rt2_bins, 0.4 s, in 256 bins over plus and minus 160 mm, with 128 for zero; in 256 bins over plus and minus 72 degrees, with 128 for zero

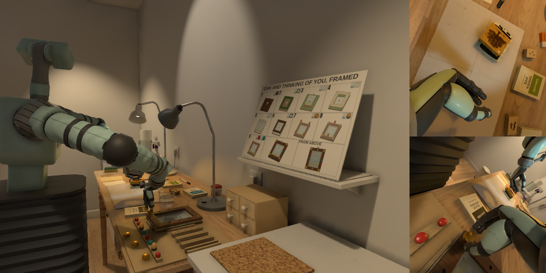R 415 -133 64, 1 -1 -100, -16 99 -2, 29, tips 13 18 105, 17 60 106, 4 60 105. L 447 241 112, 90 -15 -42, 33 -41 85, 13, tips 10 -16 105, 17 -43 105, 3 -42 105. Base. Camera 198 -1168 445, 41 91 -9, 91 -41 -1

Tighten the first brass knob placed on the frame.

0 127 128 128 129 128 214 163 128 128 128 128 128 128 128 128 128 128 128 128 128 128 128 213 128 128 128 128 128 128 128 128 128 128 128 128
